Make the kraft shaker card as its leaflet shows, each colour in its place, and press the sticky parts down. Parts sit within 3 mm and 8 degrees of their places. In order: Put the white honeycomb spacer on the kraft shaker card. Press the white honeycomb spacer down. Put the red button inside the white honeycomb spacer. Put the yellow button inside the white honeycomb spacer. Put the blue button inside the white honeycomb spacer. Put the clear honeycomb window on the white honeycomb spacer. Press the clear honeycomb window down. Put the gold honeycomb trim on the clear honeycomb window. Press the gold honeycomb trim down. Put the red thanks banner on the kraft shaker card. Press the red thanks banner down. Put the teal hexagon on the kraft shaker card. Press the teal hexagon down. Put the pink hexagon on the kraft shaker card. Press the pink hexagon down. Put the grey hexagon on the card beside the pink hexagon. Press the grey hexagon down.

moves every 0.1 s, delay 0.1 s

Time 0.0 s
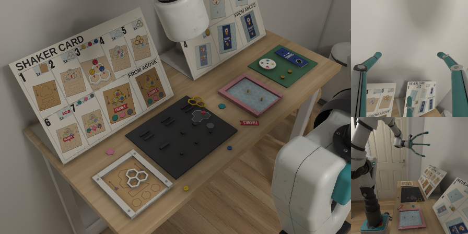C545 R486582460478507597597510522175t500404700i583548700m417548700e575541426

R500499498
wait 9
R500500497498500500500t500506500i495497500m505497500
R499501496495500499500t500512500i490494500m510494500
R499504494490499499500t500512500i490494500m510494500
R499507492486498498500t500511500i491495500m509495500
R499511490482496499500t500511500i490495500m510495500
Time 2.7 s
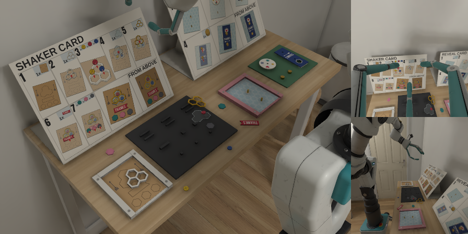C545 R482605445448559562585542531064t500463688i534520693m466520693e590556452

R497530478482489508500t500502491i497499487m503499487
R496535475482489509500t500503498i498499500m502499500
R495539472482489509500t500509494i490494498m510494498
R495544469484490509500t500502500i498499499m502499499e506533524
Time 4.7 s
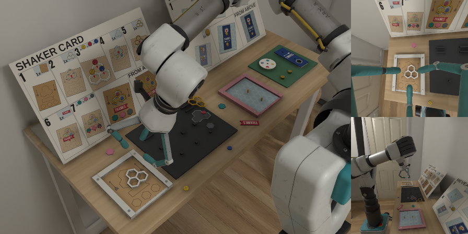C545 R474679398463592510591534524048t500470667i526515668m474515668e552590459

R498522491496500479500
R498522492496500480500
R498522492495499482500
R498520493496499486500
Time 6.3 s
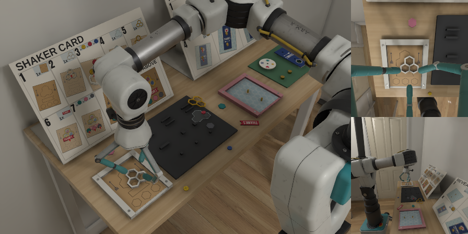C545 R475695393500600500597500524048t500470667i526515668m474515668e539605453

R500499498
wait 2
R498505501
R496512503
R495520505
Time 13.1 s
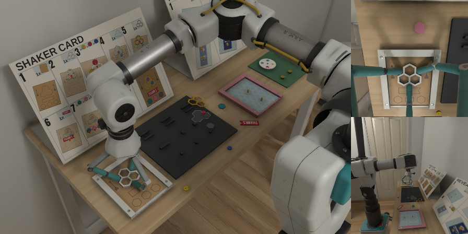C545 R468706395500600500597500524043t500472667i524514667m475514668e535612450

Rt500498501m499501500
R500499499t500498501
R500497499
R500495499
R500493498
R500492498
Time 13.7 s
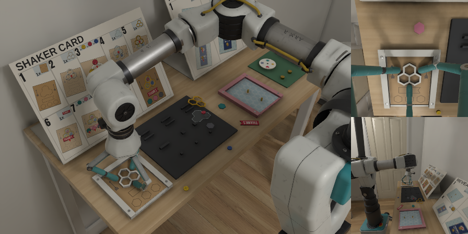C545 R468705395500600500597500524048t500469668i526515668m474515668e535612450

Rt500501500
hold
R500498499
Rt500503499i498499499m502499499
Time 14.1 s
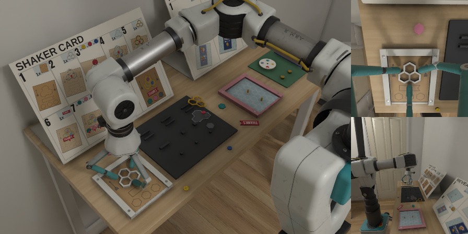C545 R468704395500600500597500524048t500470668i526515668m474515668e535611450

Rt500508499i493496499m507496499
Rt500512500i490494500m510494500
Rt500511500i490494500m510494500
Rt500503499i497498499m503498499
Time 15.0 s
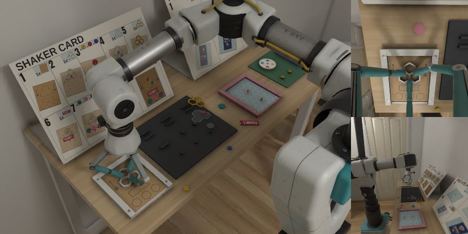C545 R468704395500600500597500524018t500485667i514507667m486508667e535611450

R500508498
Ri500500501
R500506499
Rt500497502
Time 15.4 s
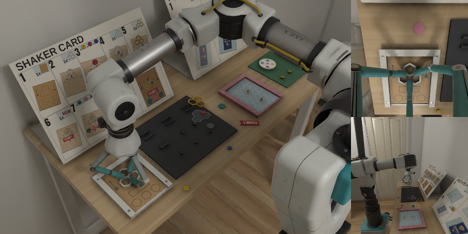C545 R468705395499600500597501523018t500486666i514508667m486508667e535612450

Rt500497503
hold
Rt500496504m500500502
R500502499i500500502
R500496499m499500502
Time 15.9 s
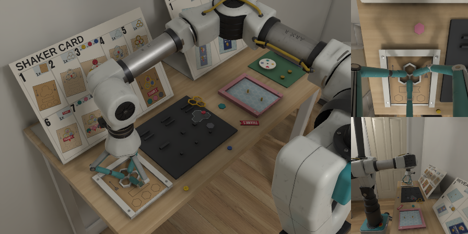C545 R468705395499600500597501524018t500486666i514508667m486508667e535612450

R501487499501499503500t500495504
R502478500501499509500
R504473501501498515500t500497500i502501499m498501499
R506474503501498520500t500500498
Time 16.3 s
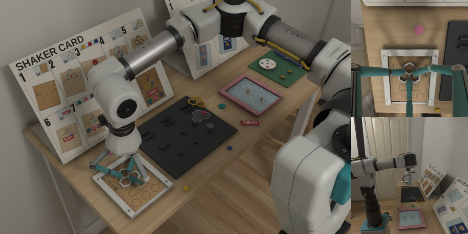C545 R468702395496600500597504524021t500481670i514508668m486508668e536609452

R507478505502498522500
R508479507502499523500
R511480509503498524500
R514480512504498524500e538479520
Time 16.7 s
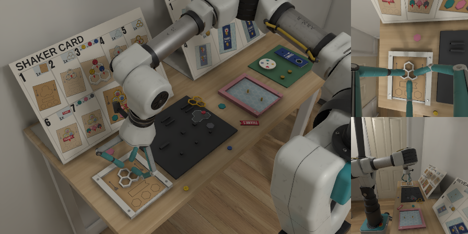C545 R468694397473596502593526526024t500481668i516509667m484509667e546602459

R518482516506498523500
R521485519507498522500
R524488523508498522500
R527491526510498521500
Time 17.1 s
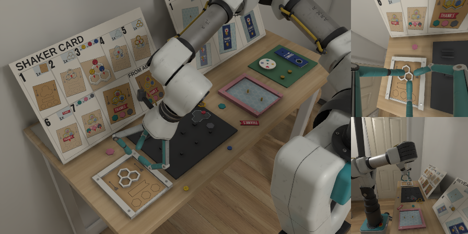C545 R472688403448585507582548530024t500481668i516509667m484509667e559596465

R531494531513498519500e540501519
R535497535516499517500
R539498540518499512500e541501515
R543498543518500505500e544494512
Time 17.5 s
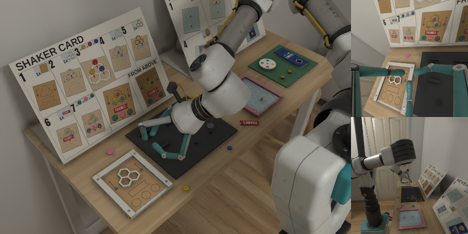C545 R481684414430570516569560540024t500481668i516509667m484509667e572596472

R543498545516500496500e548482507
R541498544512500487500e551470501
R538499541508499480500e550466495
R533499535503499477500e547465492
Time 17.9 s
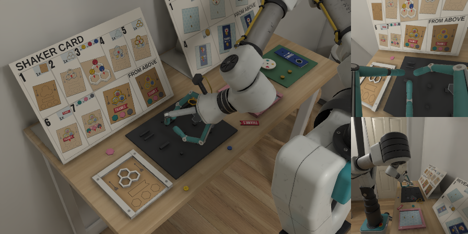C545 R495684430430566527568552551024t500481668i516509667m484509667e587591474

R528499530499499476500
R523499526496499476500
R520500523494499477500
R518501521492498477500
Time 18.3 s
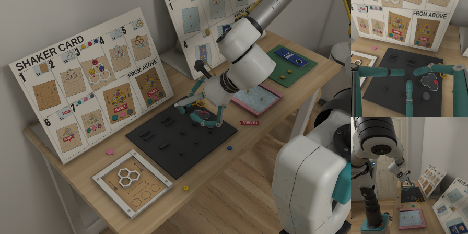C545 R506685441449581527579532553024t500481668i516509667m484509667e600581472

R516502519490498478500
R515502518489498478500e512516508
R514504516488498479500e507523511
R512504514487498479500
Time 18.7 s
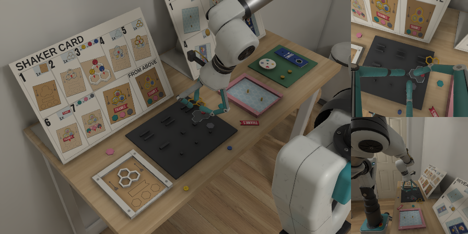C545 R514687448471594518584516551024t500481668i516509667m484509667e606581472

R511505512486498480500
R510505511486498480500
R509506510486498482500
R509507510486498483500
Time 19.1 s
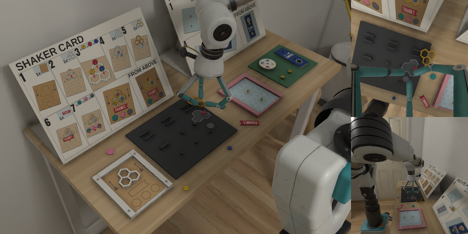C545 R519689451493600503586504552024t500481668i516509667m484509667e604588475

R509508508488499486500
R507508507491499490500
R506505504495499494500
R503503502
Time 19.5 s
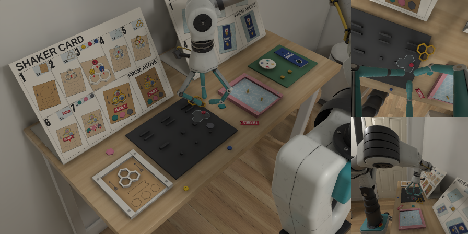C545 R523692454510599488585498553024t500481668i516509667m484509667e600593477

hold
hold
hold
hold
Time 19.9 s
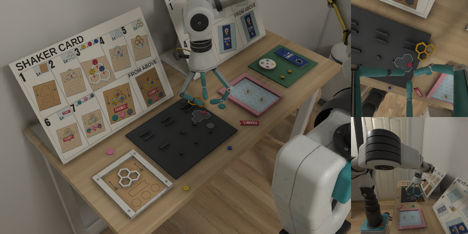C545 R524693455513598486584497554024t500481668i516509667m484509667e599594477

R497505500
R495512501e494504501
R494520501
R495524500
R497523499
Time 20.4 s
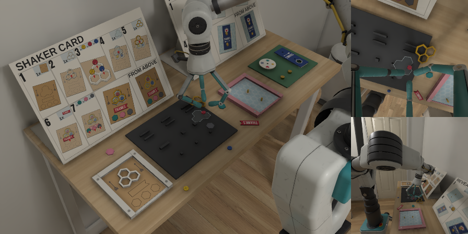C545 R523696455513598486584497554024t500481668i516509667m484509667e597595477

R499519498
R501512498
R501508497
hold
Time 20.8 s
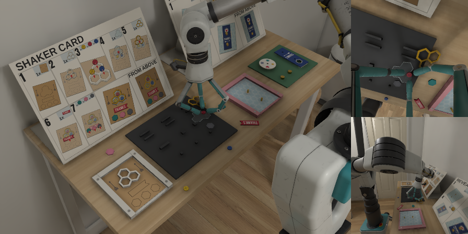C545 R522703455513598486584497554024t500481668i516509667m484509667e595598478

hold
hold
Rt500505500i496498500m504498500
hold
Rt500505500i496498500m504498500
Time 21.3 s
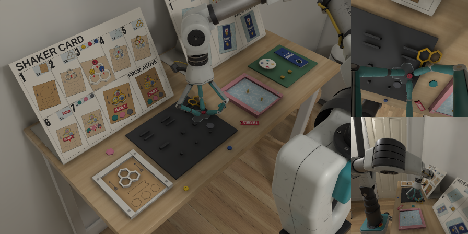C545 R522705455512598486584497554022t500483668i515508667m485509667e595599478

Rt500498500i496498500m504498500
Ri496497500m504498500
Ri496497500m504497500
Ri496498500m504497500
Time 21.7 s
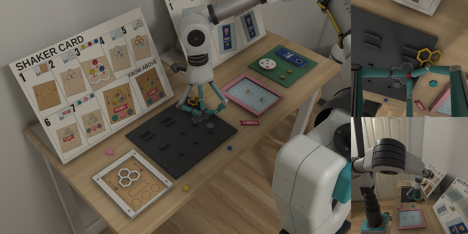C545 R523705455513598486584497554012t500485667i509505667m490506667e595599478

Ri496498500m504497500
Rt500502499i498499498m502499498
Rt500505497i495498496m505498496
Rt500506497i494497496m505498496
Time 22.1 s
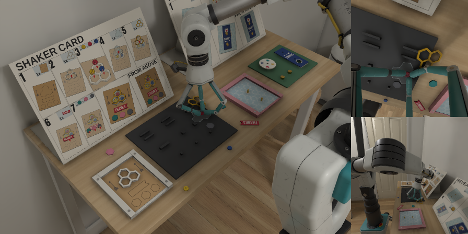C545 R523705455513598486584497554009t500484667i507504668m493503668e595599478

R500498499t500505498i494496496m506497496
R500497499t500506498i493496496m507496496
R500496499
R499493499
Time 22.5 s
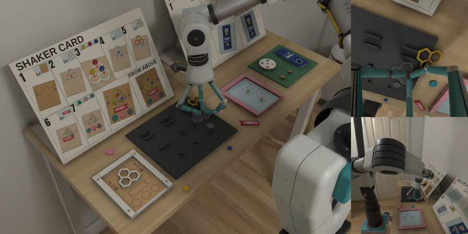C545 R523704455513598486584497554007t500486666i506504667m493504667e595599478

R499490500
R498490500
hold
hold
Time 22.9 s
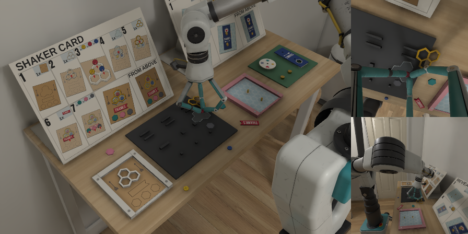C545 R522702455513598486584497554007t500486667i506504667m493504667e595598478

hold
hold
R497493497
R493489493
R482486482501499501500
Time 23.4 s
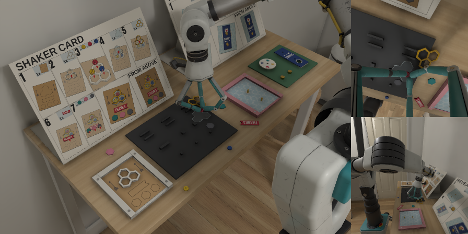C545 R522701455513598486584497554007t500486667i506504667m493504667e595598478

R471487470502499501500e471491493
R461490459503500502500e459489489
R456493452503500503500e452489485
R454496448503500503500
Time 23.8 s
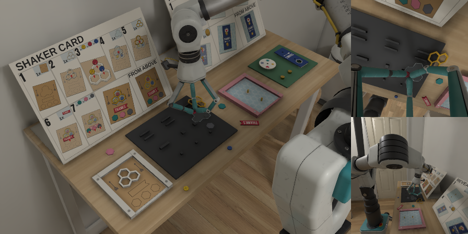C545 R514697448512599488584497554007t500486667i506504667m493504667e587595476

R454498447503500504500
R453499447504500504500
R453499446504500505500t500506497m505495497
R453499446504500505500e447495469
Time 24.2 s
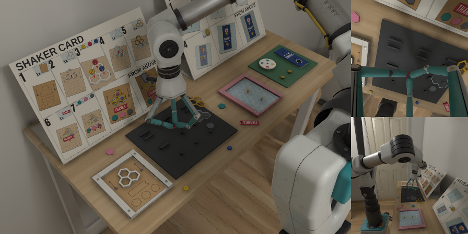C545 R498697432508599492584498554007t500486667i506504667m493504667e569592469

R453499446504500505500
R454499447504500504500
R454500447504500504500
R457502450503500503500
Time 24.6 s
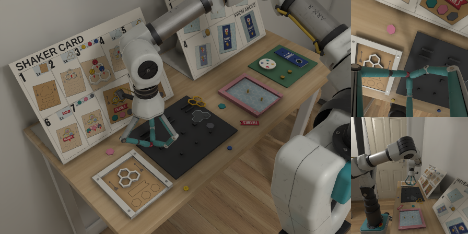C545 R482697415504600497584499554007t500486667i506504667m493504667e551590458

R461503455502500503500
R471504466
R480504476501500502500
R489503487
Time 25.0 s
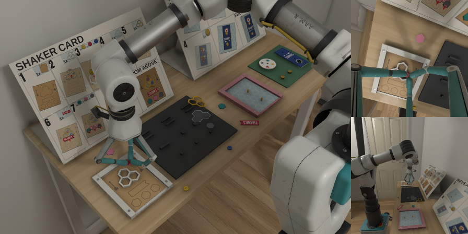C545 R469698400501600499584499554007t500486667i506504667m493504667e537592447

hold
hold
R500500498
hold
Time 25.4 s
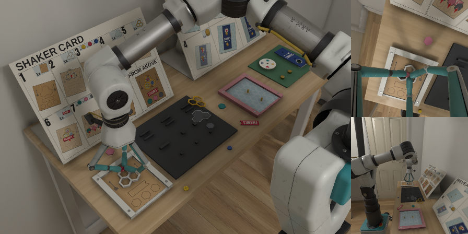C545 R466699397500600500584500554007t500486667i506504667m493504667e535593444

hold
R501503501
R502506503
R502511504
R502513502
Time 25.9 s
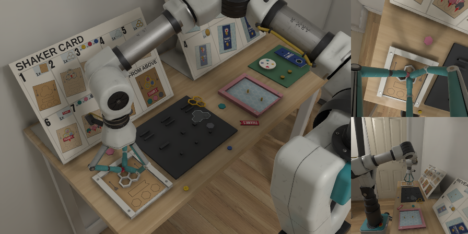C545 R466700398500600500584500554007t500486667i506504667m493504667e535594444

R501512500
R500509499
Rt500507496i495495497
Rt500505497i496497498m504496498
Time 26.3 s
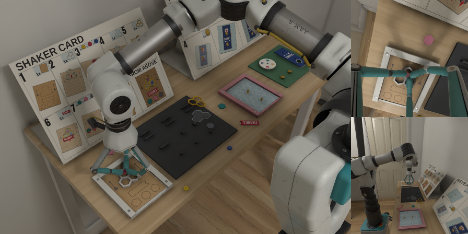C545 R467704399500600500584500554007t500486667i506504667m493504667e534596445

Rt500502499i498499499m501499499
Rt500499500i501500500m499500500
Rt500498500i501501500m499501500
Rt500497500i502501500m498501500
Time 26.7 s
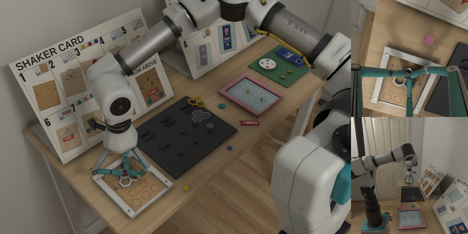C545 R467704399500600500584500554007t500486666i506504667m493504667e534596445

Rt500497500i507504500m494504500
Rt500499501
Rt500501501
hold
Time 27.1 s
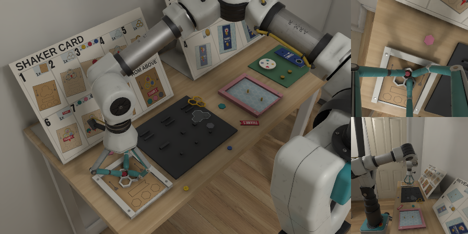C545 R467704399500600500584500554018t500482667i512508667m488507667e534596445

Rt500501500
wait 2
R501492499e501494499
R501485499500500501500
R503478498501499507500
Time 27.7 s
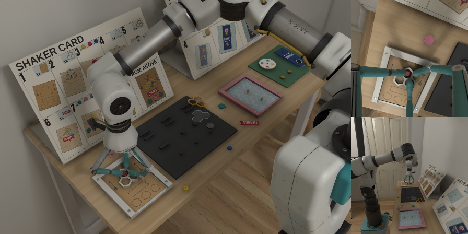C545 R467703399500600500584500554019t500484667i513508667m486508667e534596445

R506477497502498514500t500498500i502501500m498501500
R510477497502497520500
R515478495502496522500m498501500
R522480493503494523500i501500500
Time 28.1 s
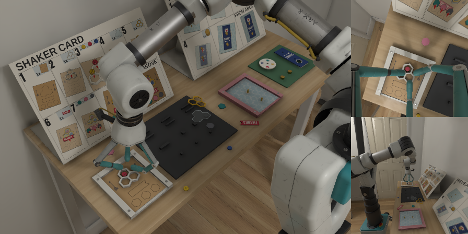C545 R468696398484599502582512556023t500482667i515509667m485509667e540587447

R529483490504492523500
R540486486504489521500
R549490483505487517500e529461492
R556495482505485508500e524469492
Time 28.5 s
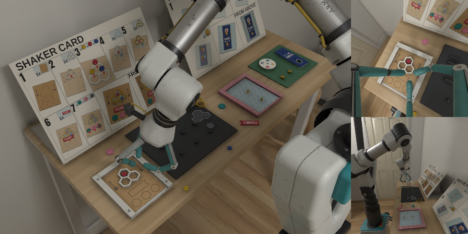C545 R476690396459591503571529564024t500482667i516509667m484509667e551573448

R558500482505485497500
R553503484505486487500
R545506486504488481500
R536508488502491477500
